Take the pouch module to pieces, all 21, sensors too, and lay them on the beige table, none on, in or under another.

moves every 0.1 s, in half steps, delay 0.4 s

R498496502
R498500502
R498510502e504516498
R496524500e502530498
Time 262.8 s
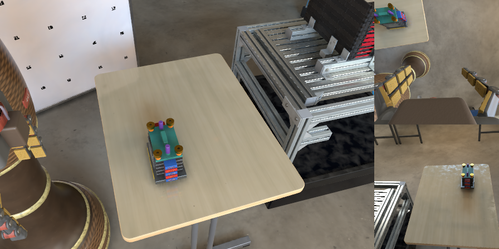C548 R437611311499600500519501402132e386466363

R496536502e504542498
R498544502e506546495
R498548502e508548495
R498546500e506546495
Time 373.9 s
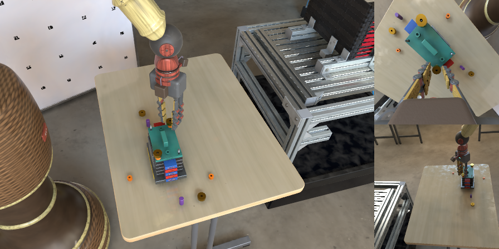C548 R489676412500600500417500555033e423524408

hold
hold
R498496498500500500486
hold
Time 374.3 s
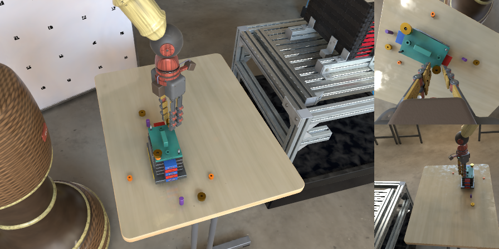C548 R489677412500600500431500573033e423524408

hold
hold
hold
hold
hold
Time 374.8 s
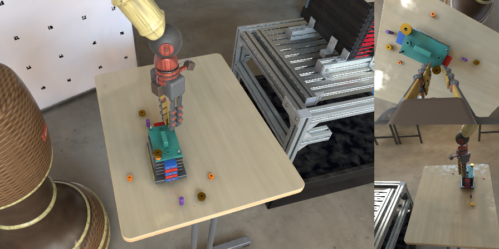C548 R489676412500600500431500573031e423524408

R500498500500500500494
R500498500500496500500
R500498500500462500500
R500498500500420500500
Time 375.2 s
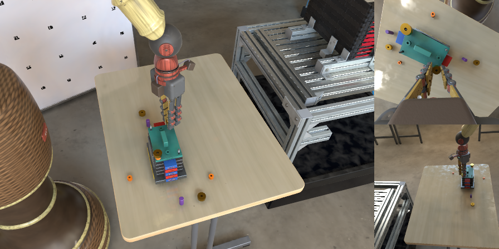C548 R489676412500600500431500573023e423524408

R500496500500398500500
R500496500500392500500
R498496500500390500500
R498496500500390500500
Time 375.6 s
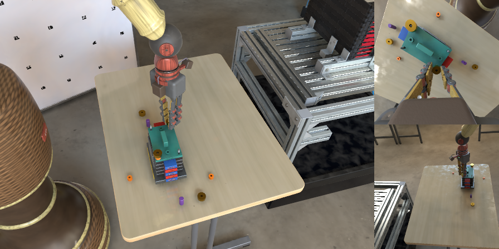C548 R489676412500600499413500550023e423524408

R498496500500390500500
R498496500500390500500
R498496500500390500500
R498496500500392500500
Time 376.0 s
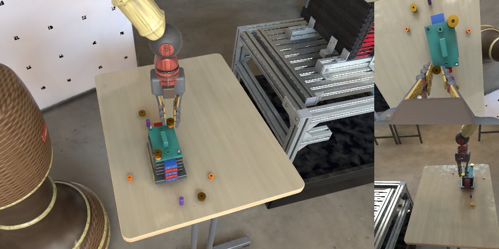C548 R489676412500600500402500481023e423524408

R498496500498392500500
R498496500498390500500
R498494500500390500500
R496494500500392500500
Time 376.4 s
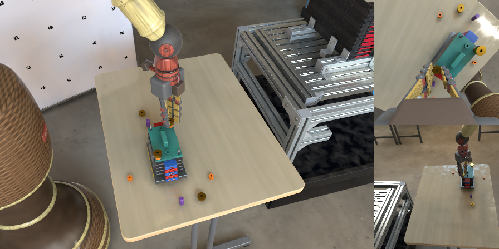C548 R489676412500600500456500410023e423524407

R496494500500392500500
R496494500498392500500
R496494498498390500500
R496494498500390500500
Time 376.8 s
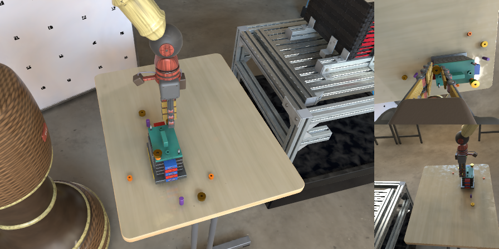C548 R489676412500600500536500407023e423524408

R498494498500392500500
R498494498498392500500
R498494498498390500500
R498494498498390500500
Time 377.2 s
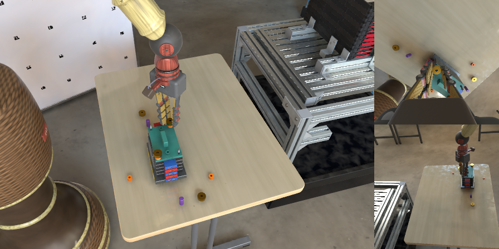C548 R489676413500600500593500463023e423524408

R498494498500392500500
R498494498500394500500
R498494498500428500500
R498494498500470498500
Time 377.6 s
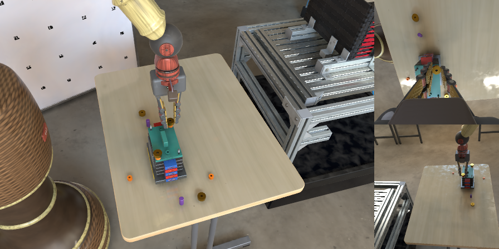C548 R489676413500600500590500543023e423524408

hold
hold
R498496498
hold
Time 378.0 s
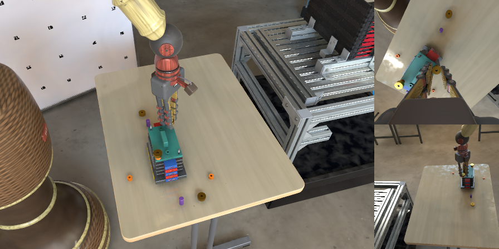C548 R489676413500600500557500582023e423524408

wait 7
R498496498500500500510
hold
hold
hold
hold
hold
R500498500500520500500
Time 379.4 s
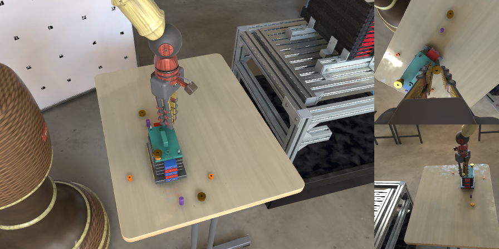C548 R489676413500600500556500583024e423524408

R500496500500562500500
R498494498500592500500
R498494498500604500500
R498496498502608500500
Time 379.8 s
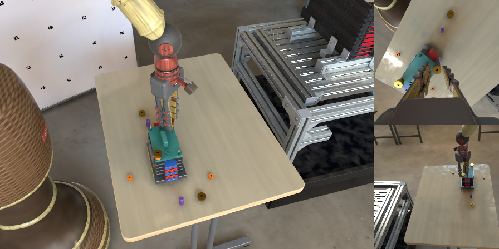C548 R489676413500600500561500579033e423524408

R500498500502610500500
R498498498500610500500
R498498498500608500500
R498496500500608500500
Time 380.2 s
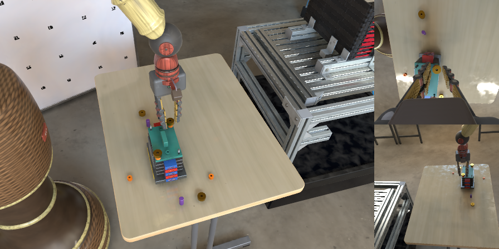C548 R489676412500600500599500517033e423524408

R498496500502610500500
R498498498502610500500
R498498498500608500500
R500498498500608500500
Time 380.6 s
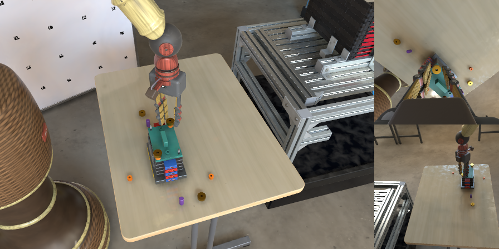C548 R489676413500600500579500439033e423524408

R500496500502608500500
R498496498502608500500
R498496498500610500500
R498498498500610500500
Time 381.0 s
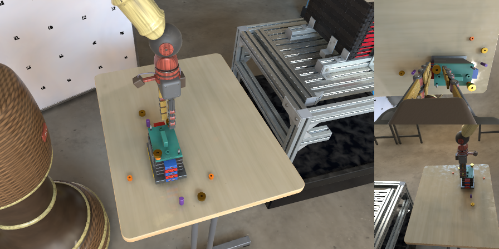C548 R489676412500600500510500400033e423524408

R498498500502608500500
R498498500502608500500
R498496498500610500500
R498496498500610500500
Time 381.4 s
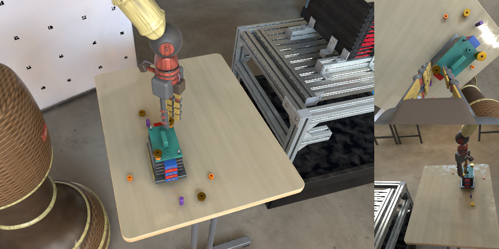C548 R489676412500600500434500425033e423524408

R498496500502608500500
R498498500502608500500
R498498498500608500500
R500498498500592500500
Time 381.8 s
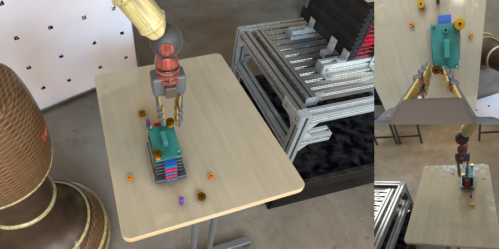C548 R489676412500600500400500498033e423524408

R500496500500550498500
hold
hold
R498498498500500500500
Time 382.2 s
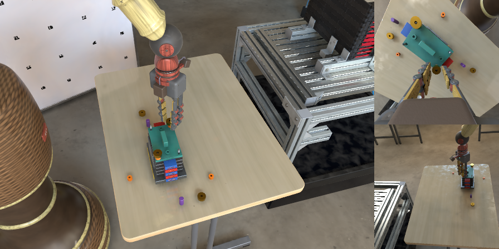C548 R489676412500600500427500568033e423524408

R498498498
hold
R498496498500500500486
hold
hold
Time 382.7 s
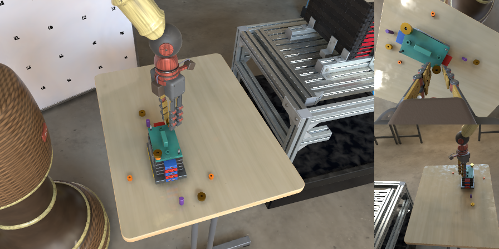C548 R489676412500600500431500573033e423524408

hold
hold
hold
hold
R500496498500500500494
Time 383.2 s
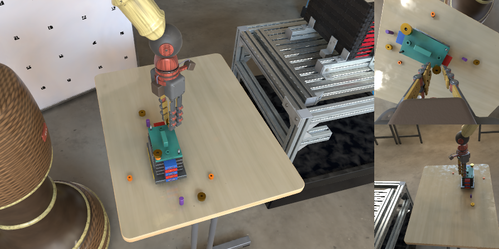C548 R489676412500600500431500573027e423524408

R500496498500482500500
R500496498500440500500
R500496498500406500500
R500496498500392500500
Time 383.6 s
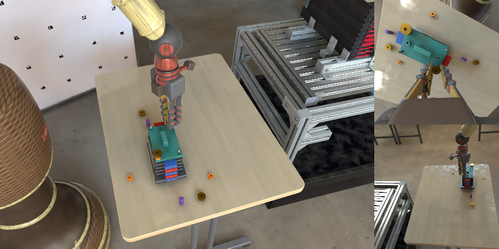C548 R489676413500600500431500573023e423524408

R500496498500390500500
R500496500500392500500
R500496500500392498500
R500496500500390498500
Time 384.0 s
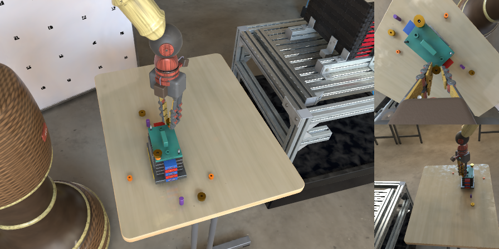C548 R489676412500600500405500531023e423524408

R500494500500390500500
R500494500500392500500
R498494500500392498500
R498494500500390498500
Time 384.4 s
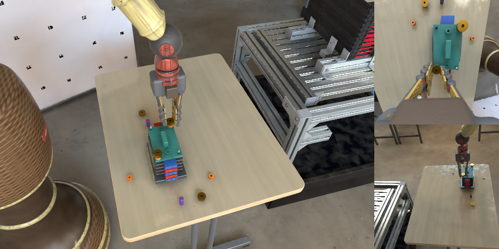C548 R489676412500600500412500452023e423524408

R498494500498390500500
R498494500498392500500
R498494500500392500500
R498494500500390500500
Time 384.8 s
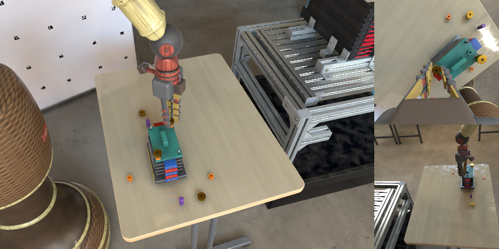C548 R489676412500600500475500403023e423524407

R498494500500390500500
R496494500500392500500
R496494500498392500500
R496494500498390500500
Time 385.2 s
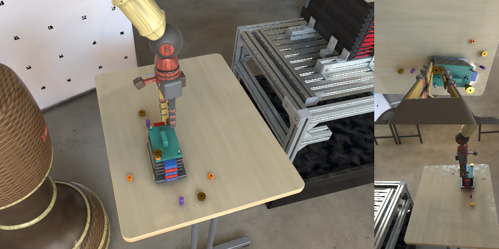C548 R489676412500600500554500416023e423524408

R496492498500390500500
R496492498500392500500
R496492498500392500500
R496492498500390498500
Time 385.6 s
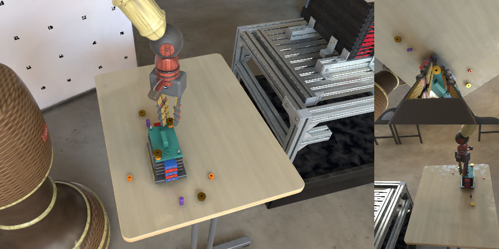C548 R489676412500600500598500482023e423524408

R498492498500408498500
R498492498498450500500
hold
R498492498500498500500
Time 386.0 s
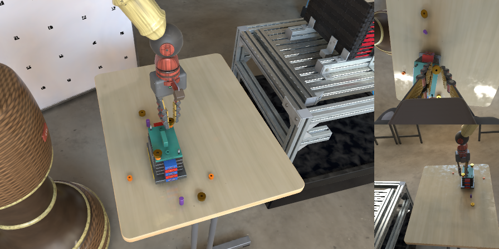C548 R489676413500600500580500560023e423524408

hold
hold
R498496498
hold
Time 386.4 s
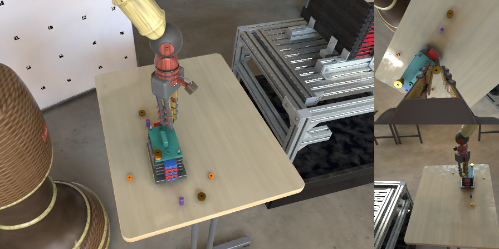C548 R489676413500600500557500582023e423524408

hold
hold
hold
hold
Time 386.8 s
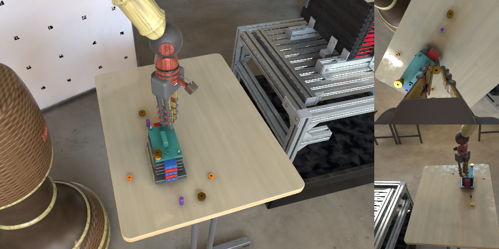C548 R489676413500600500556500583023e423524408

hold
hold
R498498498500500500510
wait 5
R500496500500506500500
R498494500500542500500
R498492498500582500500
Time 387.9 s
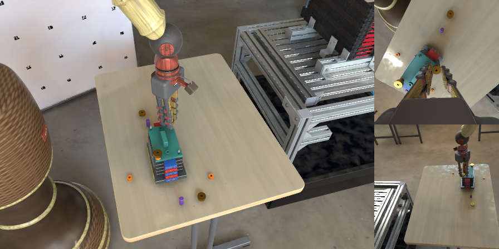C548 R489676413500600500556500583031e423524408

R498494498500604500500
R498496498502608500500
R498498498502608498500
R500496498500610500500
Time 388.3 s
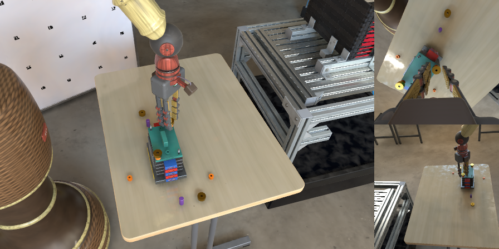C548 R489676413500600500573500568033e423524408

R498496500500610500500
R498498500500608500500
R498498498500608500500
R498498498502610500500
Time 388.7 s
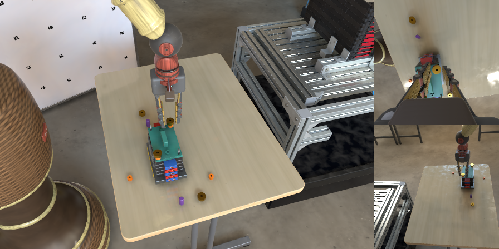C548 R489676412500600500600500494033e423524408

R498496498502610500500
R498496498502608500500
R498498498500608500500
R498498498500608500500
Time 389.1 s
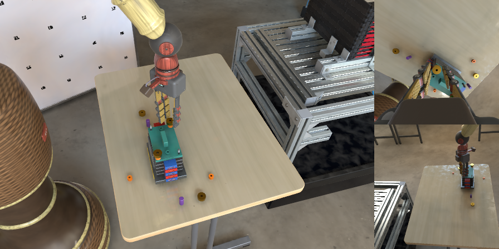C548 R489676413500600500564500423033e423524408

R498498500502608500500
R498496500502610500500
R498498498500610500500
R500498498500608500500
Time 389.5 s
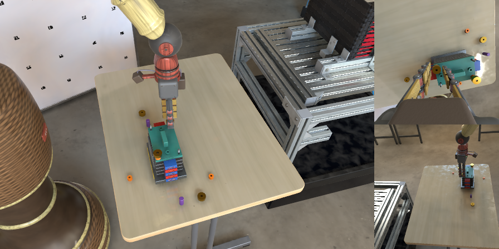C548 R489676412500600500487500401033e423524408

R498498500502608500500
R498496500502608500500
R498496498500610500500
R498496498500610500500
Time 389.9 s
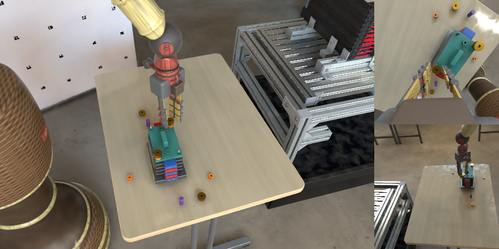C548 R489676412500600500419500442033e423524408

R498498500502608500500
R500498500502604500500
R500496498500568500500
R498496498
